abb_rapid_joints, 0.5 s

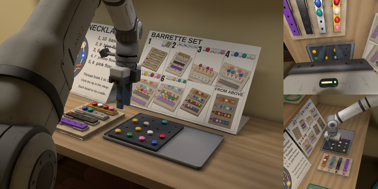R joints -43 47 75 0 59 108, 533 444 74, -1 0 -100, 91 42 -1, 29. Torso joints 443. Camera -9 -343 419, 58 75 -31, 80 -59 8
MoveAbsJ [-43.1,46.6,75.3,0.3,58.5,108.3], vmax, fine, tool0;
g_MoveTo 29.4;
Set_torso [443.1];

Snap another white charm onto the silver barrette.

MoveAbsJ [-36.7,47.7,76.4,0.1,56.2,102.1], vmax, fine, tool0;
